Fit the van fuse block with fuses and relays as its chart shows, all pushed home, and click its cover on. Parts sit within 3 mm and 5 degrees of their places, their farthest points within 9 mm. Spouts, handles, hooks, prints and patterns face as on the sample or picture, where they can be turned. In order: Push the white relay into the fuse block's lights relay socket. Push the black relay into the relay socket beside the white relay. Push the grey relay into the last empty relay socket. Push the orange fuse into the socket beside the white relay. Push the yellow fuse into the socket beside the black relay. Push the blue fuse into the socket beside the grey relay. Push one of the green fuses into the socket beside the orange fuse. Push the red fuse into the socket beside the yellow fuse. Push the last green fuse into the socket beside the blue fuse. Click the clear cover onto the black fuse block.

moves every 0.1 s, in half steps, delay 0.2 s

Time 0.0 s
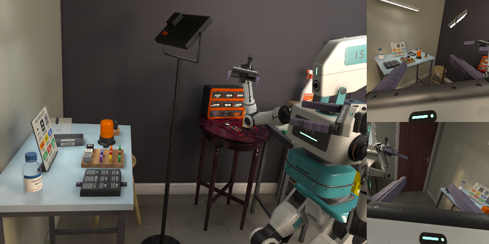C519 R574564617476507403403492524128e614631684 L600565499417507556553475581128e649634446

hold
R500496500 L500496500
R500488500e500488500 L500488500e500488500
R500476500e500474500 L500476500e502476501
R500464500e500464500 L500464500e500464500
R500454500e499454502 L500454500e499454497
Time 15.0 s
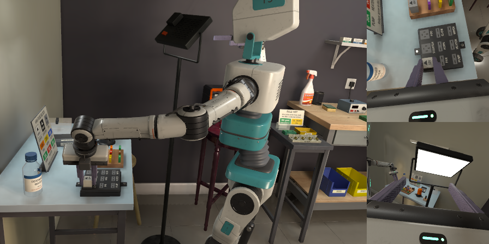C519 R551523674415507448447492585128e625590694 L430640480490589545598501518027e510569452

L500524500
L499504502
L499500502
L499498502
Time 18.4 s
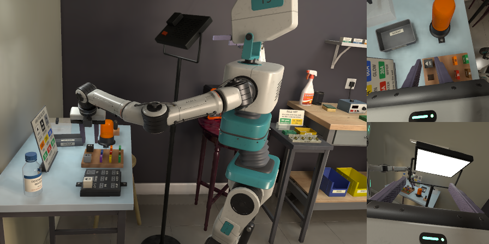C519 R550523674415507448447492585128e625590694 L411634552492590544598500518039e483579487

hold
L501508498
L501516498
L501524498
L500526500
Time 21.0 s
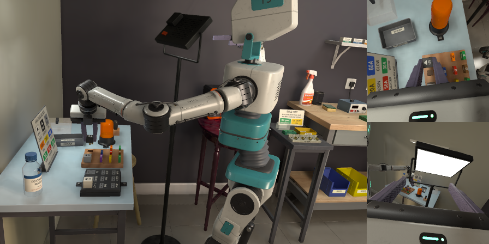C519 R550523674415507448447492585128e625590694 L414628544492590544598500518027e485576480

L529500399
L531500400
L530500402
L528500401500500500500
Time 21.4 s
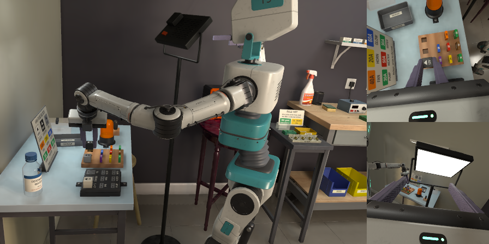C519 R550523674415507448447492585128e625590694 L420628522492589544598500518027e495574465

L529502399
L529504404
L524520419
L517536440
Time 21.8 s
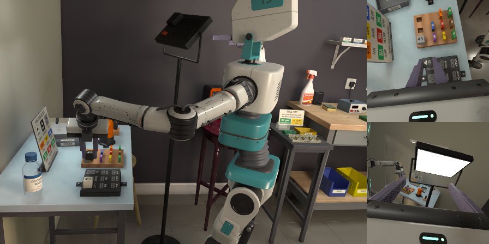C519 R550523674415507448447492585128e625590694 L426628500491589544598500518027e505569455

L509540469
L502530490
L500518500
hold
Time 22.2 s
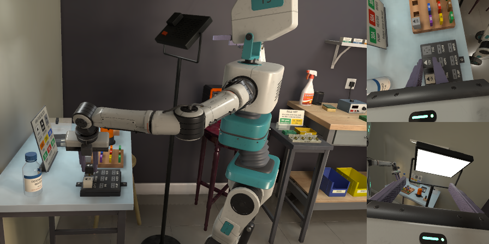C519 R550523674415507448447492585128e625590694 L428635492492589544598500518027e508569453

hold
hold
L500504500
L498508499
L500514500
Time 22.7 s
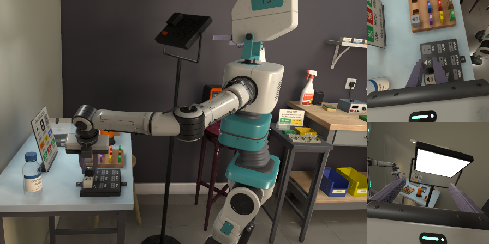C519 R550523674415507448447492585128e625590694 L428636492492589544598500518027e508569453

L500518500
L500520500
L500524500
L500532500
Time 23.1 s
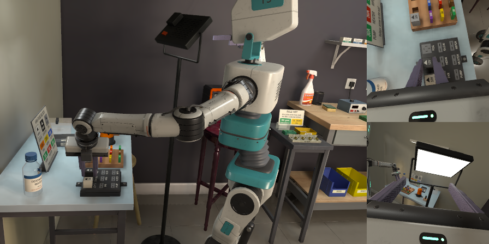C519 R550523674415507448447492585128e625590694 L428639492491589544598501518027e508570454

L500540500
L500548500
L500554500
L500554500
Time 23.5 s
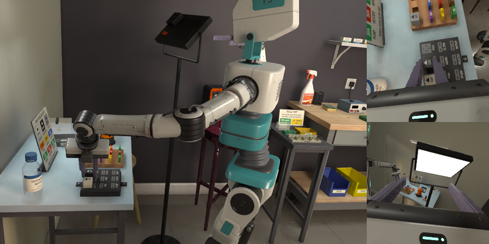C519 R551523674415507448447492585128e625590694 L428640492490588546598501518027e508571454

L500544500
L500524500
L500502500
L500496500
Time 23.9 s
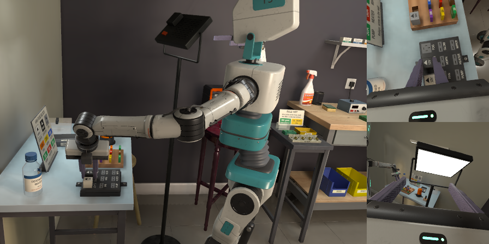C519 R551523674415507448447492585128e625590694 L428640492491589545598501518027e508571454

hold
hold
hold
L500496500500500500512
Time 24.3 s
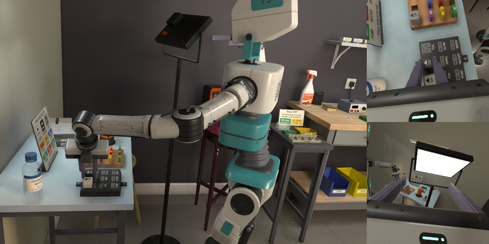C519 R550523674415507448447492585128e625590694 L428640492492589544598500518027e508571454

hold
hold
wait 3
L500500500
L500488500
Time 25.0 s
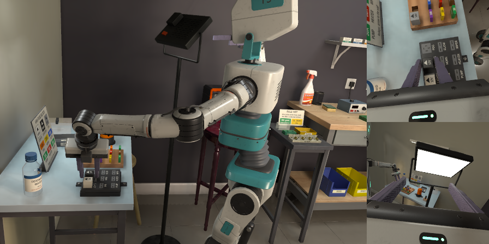C519 R550523674415507448447492585128e625590694 L428640492492589544598500518039e508570454

L500472504
L495452515
L487442534
L477460564
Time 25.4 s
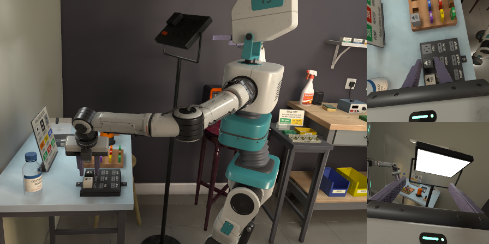C519 R550523674415507448447492585128e625590694 L428636493492589544598500518039e508569454

L469488591
L463500604498500499500
L464502602
L466508592e456510551
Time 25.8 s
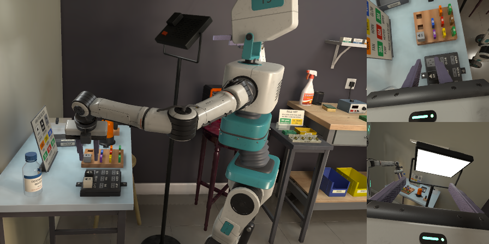C519 R550523674415507448447492585128e625590694 L423629508492589544598500518039e499573461

L472518579e465510546
L481524548
L491526520
L498518504
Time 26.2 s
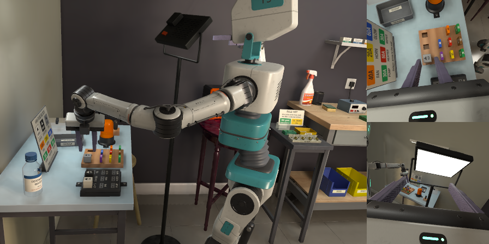C519 R550523674415507448447492585128e625589694 L416631527493590543598500518039e491576472

hold
hold
hold
L501508498
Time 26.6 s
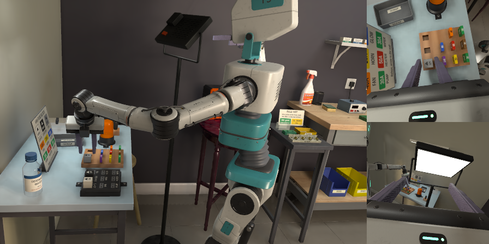C519 R550523674415507448447492585128e625590694 L416634528492590543598500518039e491577472

L501516498
L500522500
L500526500
L500526500
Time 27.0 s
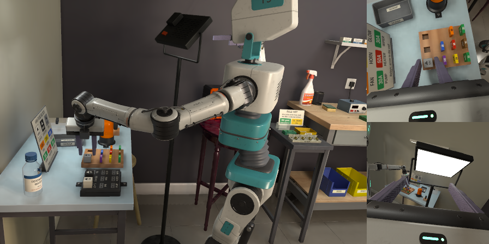C519 R550523674415507448447492585128e625590694 L416637528492590543598500518039e491578472

L500520500
L500514500
hold
L500502500
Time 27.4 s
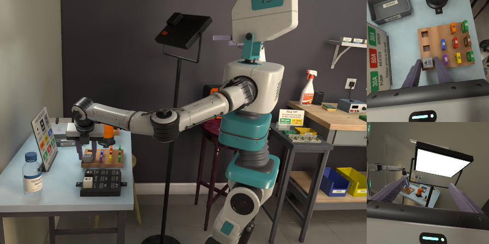C519 R550523674415507448447492585128e625590694 L416642528492590543598500518039e491579472

L500500500499500502461
hold
hold
hold
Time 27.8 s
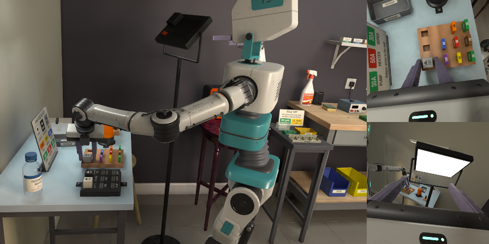C519 R550523674415507448447492585128e625590694 L416642528491590543598501518039e491579472

hold
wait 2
L500490500
L500476500
L500454500
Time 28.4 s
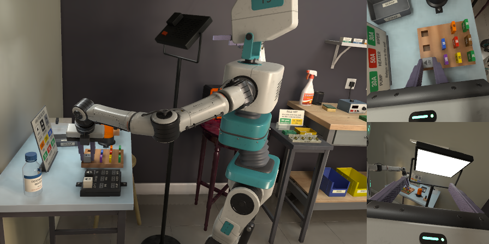C519 R550523674415507448447492585128e625590694 L416641528491590543598501518027e491579472

L502440494
L514444467
L528460436501500498500
L537478416
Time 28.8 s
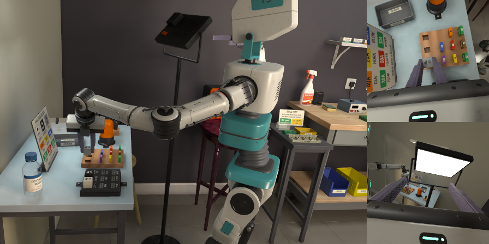C519 R550523674415507448447492585128e625590694 L417630525491590543598501518027e493575469

L538498412
L532520427
L525538448
L512540472
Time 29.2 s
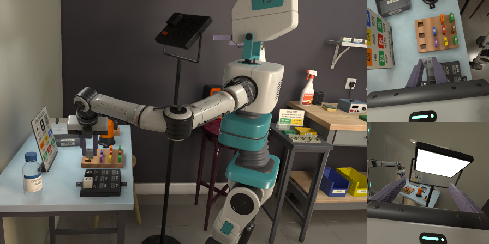C519 R550523674415507448447492585128e625590694 L424629508492590543598500518027e502571458

L504532491
L500516500
L500506500
hold
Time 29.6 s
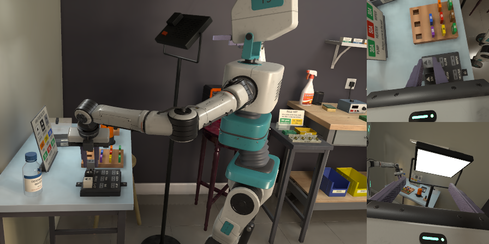C519 R550523674415507448447492585128e625590694 L426636504492590543598500518027e504572457

hold
L500502500
L500508500
L500514500
L499518502
L500520500
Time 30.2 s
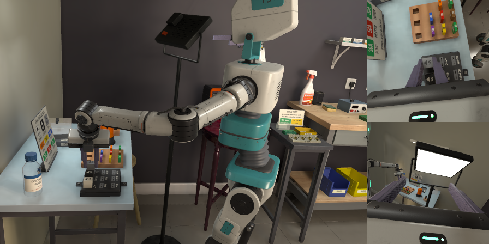C519 R550523674415507448447492585128e625590694 L426637504492590543598500518027e504572457

L500526500
L500534500
L500540500
L500550500
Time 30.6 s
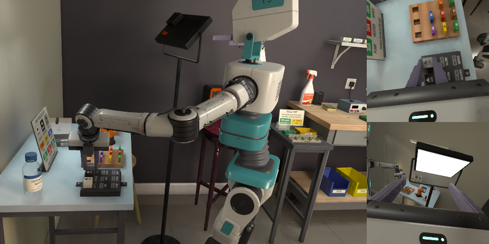C519 R550523674415507448447492585128e625590694 L426639504491589544598501518027e504573457

L500556500
L500554500
L500546500
L500524500
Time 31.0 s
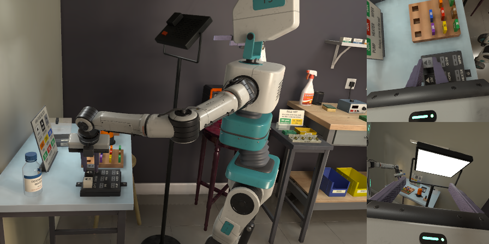C519 R551523674415507448447492585128e625590694 L426640504491589545598501518027e504573457

L500502500
L500498500
hold
hold
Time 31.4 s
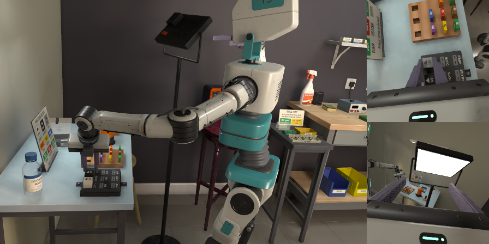C519 R550523674415507448447492585128e625590694 L426640504492590544598500518027e504573457

L500496500
L500496500499500502512
hold
hold
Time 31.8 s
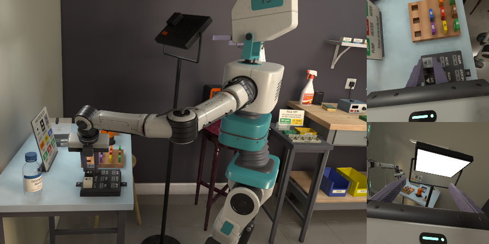C519 R550523674415507448447492585128e625589694 L426640504492590543598500518027e504573457

hold
hold
hold
hold
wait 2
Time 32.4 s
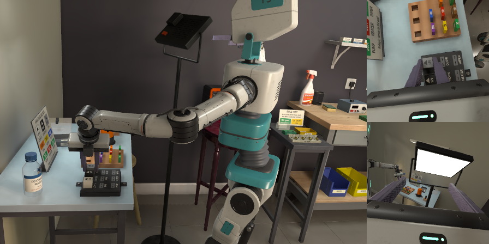C519 R550523674415507448447492585128e625589694 L426640504491590543598501518039e504572457

L500492500
L501478503
L502456510
L504444521499500497480
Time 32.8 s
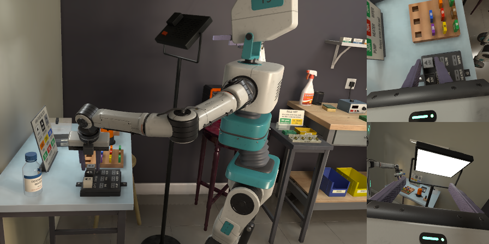C519 R550523674415507448447492585128e625590694 L426637504491590543598501518039e504572456

L506458551
L511482581
L513496595
L512498597
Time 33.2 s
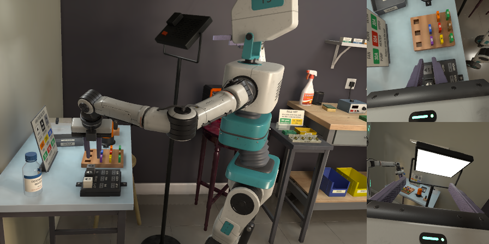C519 R550523674415507448447492585128e625590694 L427629515492590543598500518019e502571458

L514500598499500502500
L514502598
L512500597500500500500
L511502594
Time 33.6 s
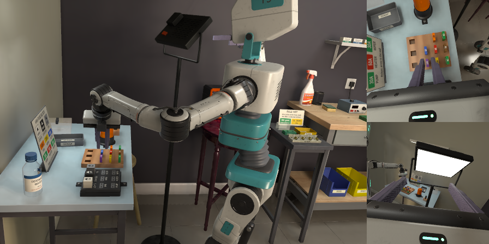C519 R550523674415507448447492585128e625590694 L431629536492590542598501518019e497575464

L510514583e472514538
L509524565500500500500e480512531
L506528535
L503526512
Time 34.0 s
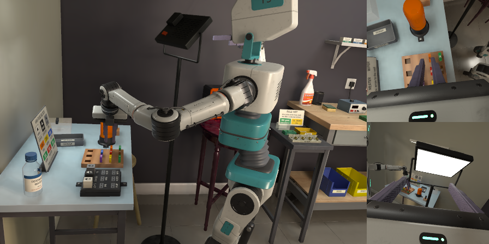C519 R550523674415507448447492585128e625590694 L433632554492591542598500518019e491578473

L500516500500500500500
L500506500
hold
hold
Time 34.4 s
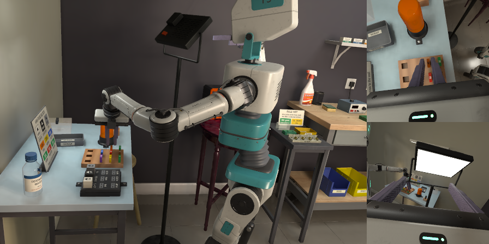C519 R550523674415507448447492585128e625590694 L433635555492591541598500518019e491580474

L500514500
L500526500
L500530500
L498526499
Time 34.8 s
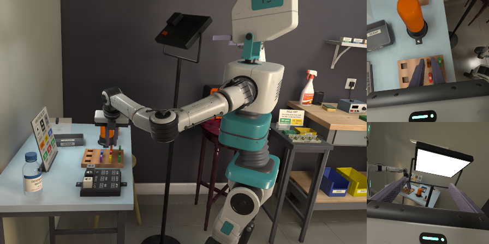C519 R550523674415507448447492585128e625590694 L433638556492591541598500518019e491581474

L501518498
L500510500
hold
hold
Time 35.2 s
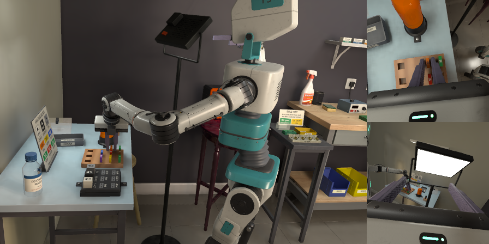C519 R550523674415507448447492585128e625590694 L433642555492591542598500518019e491582474

L500500500500500500481
hold
hold
hold
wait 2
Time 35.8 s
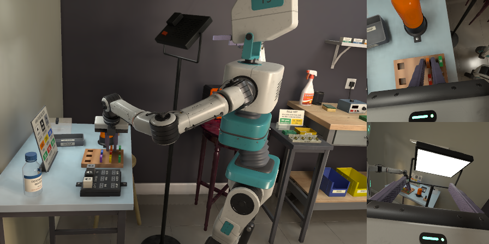C519 R550523674415507448447492585128e625590694 L433642556492591542598500518008e491582474

L500498500
L500488500
L500474500
L499452497
L500438491
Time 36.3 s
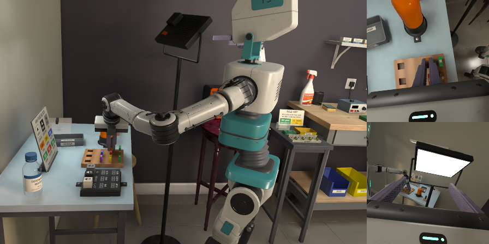C519 R550523674415507448447492585128e625590694 L433641556492591542598500518008e491581474

L505446463
L509464430
L510482406
L513496399
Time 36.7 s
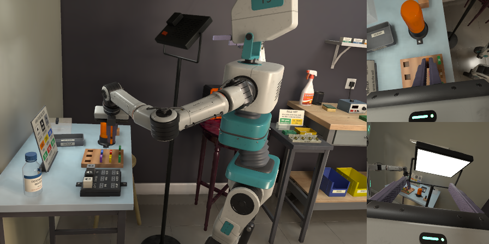C519 R550523674415507448447492585128e625590694 L434629550491591541598501518008e494576468

L512500398
L512500398
L512500396
L512500396
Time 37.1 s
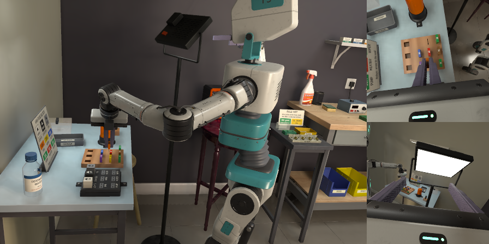C519 R550523674415507448447492585128e625590694 L436628528492590542598501518008e505570456

L512500396
L512500398
L512502398
L511506400
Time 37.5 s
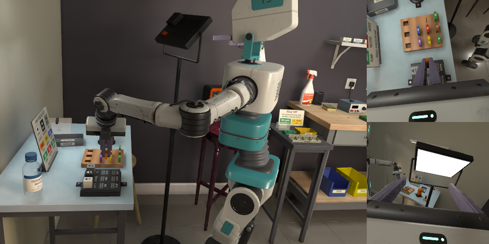C519 R550523674415507448447492585128e625590694 L439628505492590542598501518008e515562448

L509518414
L507534438
L504538467
L500530489
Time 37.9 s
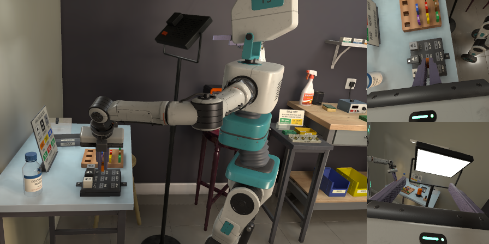C519 R550523674415507448447492585128e625590694 L441630485492590542598501518008e520558446

L501516498
L502506501
hold
hold
